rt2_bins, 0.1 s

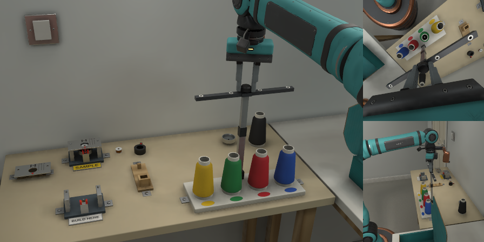R 573 -111 302, 0 0 -100, 64 77 0, 26. Camera -184 581 734, 74 -48 -47, -54 -84 1

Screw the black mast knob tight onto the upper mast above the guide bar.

0 128 127 128 128 128 89 219
